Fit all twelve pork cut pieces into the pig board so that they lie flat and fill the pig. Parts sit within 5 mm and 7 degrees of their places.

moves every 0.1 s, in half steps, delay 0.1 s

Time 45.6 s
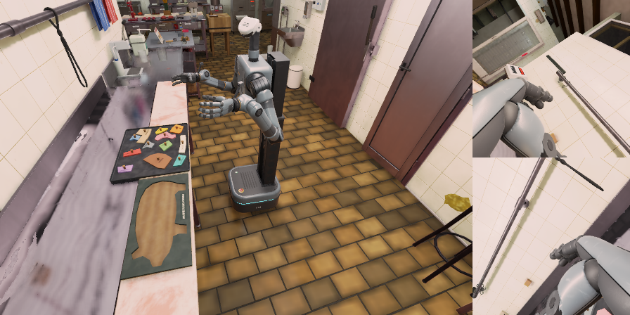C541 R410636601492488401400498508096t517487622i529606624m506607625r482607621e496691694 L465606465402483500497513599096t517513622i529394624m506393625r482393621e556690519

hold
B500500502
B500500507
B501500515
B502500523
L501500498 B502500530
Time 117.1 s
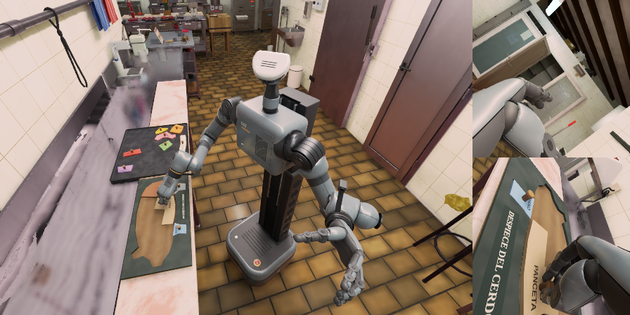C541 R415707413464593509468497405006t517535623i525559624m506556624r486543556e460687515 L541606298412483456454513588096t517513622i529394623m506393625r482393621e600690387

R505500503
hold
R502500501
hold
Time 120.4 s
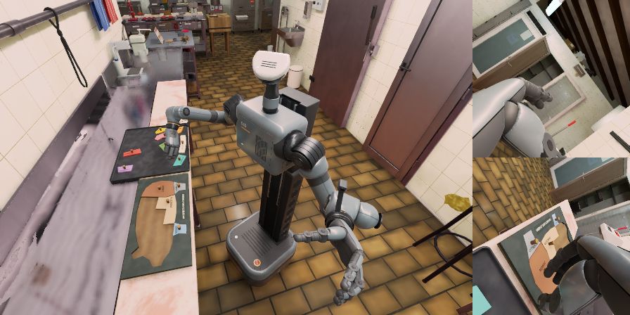C541 R411686474460589479536494407024t517526624i525567625m506567624r487541567e487676547 L541606299412483456454513588096t517513622i529394623m506393625r482393621e600690387

R519542581498476499500
R517544564498482499500
R514542545501486498500
R507534524501492498500
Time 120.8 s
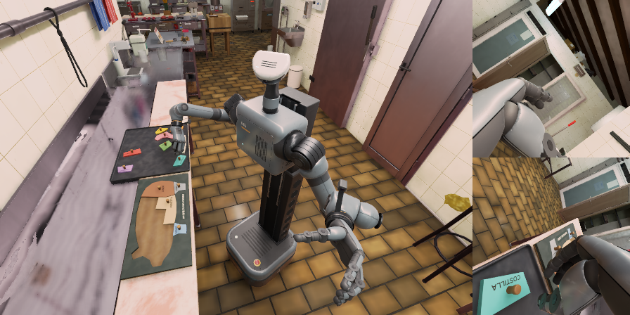C541 R414695489463588471551493414024t517526624i525567625m506567624r487541567e497675549 L541606299412483456454513588096t517513622i529394623m506393625r482393621e600690387

R503526511
R501516503
hold
hold
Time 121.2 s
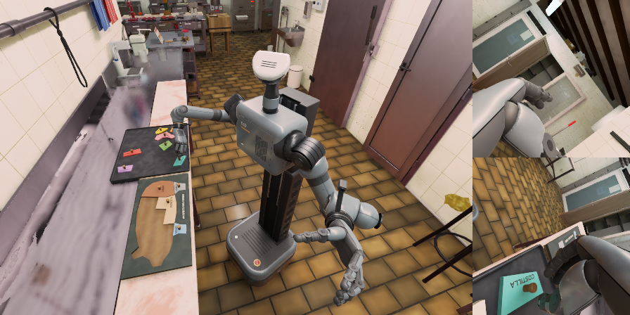C541 R415699492464588470553493416024t517526624i525567625m506567624r487541567e499675549 L541606299412483456454513588096t517513622i529394623m506393625r482393621e600690387

hold
R501508498
R500520500t500501500
R502528501i500499500m500499500
R502530501t500503500i500497500m500497500
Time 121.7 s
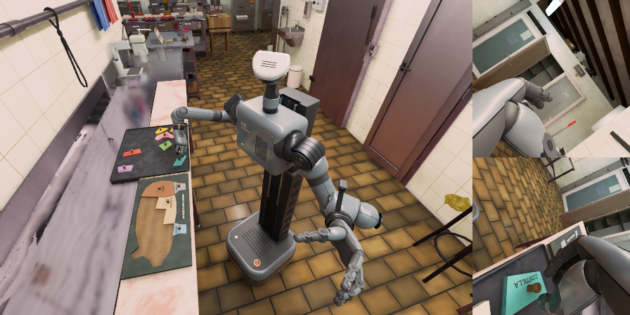C541 R415702492464589470553493415024t517527624i525567625m506567624r487541567e499676548 L541606299412483456454513588096t517513622i529394623m506393625r482393621e600690387

R500526500t500505500i500495500m500495500
R500518500i500495500m500495500
Rt500504500i500495500m500495500
R500502500t500504500i500495500m500495500
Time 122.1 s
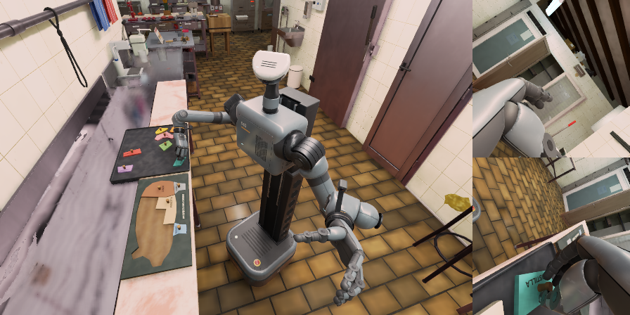C541 R415707492464589470553493415014t517531624i525562625m506562625r487541567e500677548 L541606299412483456454513588096t517513622i529394623m506393625r482393621e600690387

Rt500504500i500495500m500495500
Rt500499500i499494500m500495500
Rt500503499i500498499m500499499
Rt501508497i500497498m500498498r500500498
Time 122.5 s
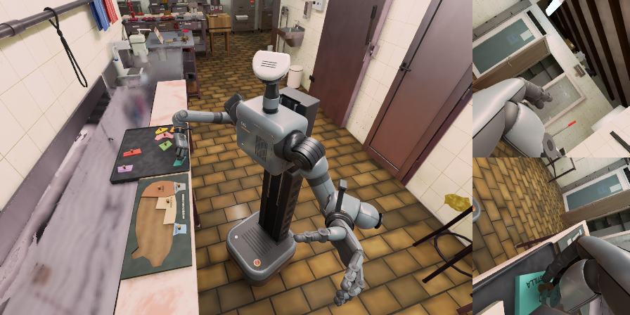C541 R415707492464589470553493415009t516532624i524558625m506557625r487541567e500677548 L541606299412483456454513588096t517513622i529394623m506393625r482393621e600690387

Rt502514496i500497498m500497498r500500497
Ri500495498m500496498
R500498500r500500497
R500486500m500495498r500500497
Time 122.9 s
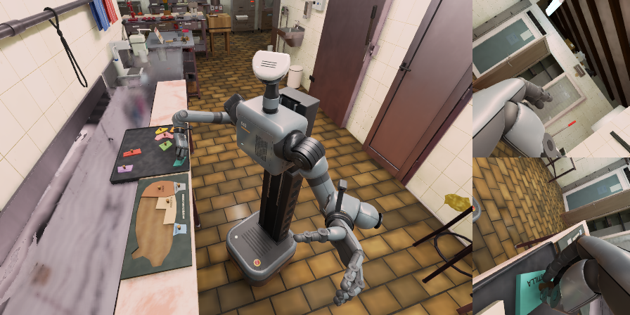C541 R415707492464589471553493415007t517535623i525558624m506558624r487541564e500677548 L541606299412483456454513588096t517513622i529394623m506393625r482393621e600690387

R500472500r500500497
R500454500t501510497r500500497
R499440493500498500500
R493440467500496500500r500501497
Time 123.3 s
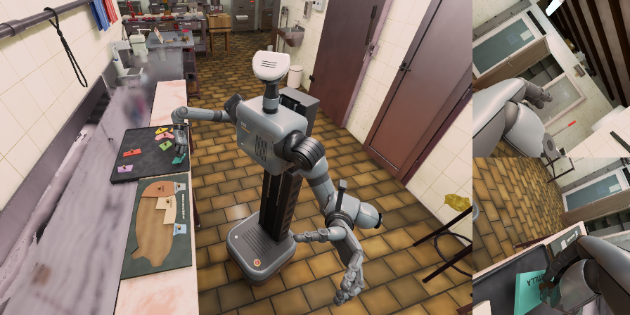C541 R415700492464589470553493415007t517535623i525558624m506558624r487541560e499676548 L541606299412483456454513588096t517513622i529394623m506393625r482393621e600690387

R488448439500496500500
R485464416500494500500
R485480400500494500500r500501498
R486490394499494502500
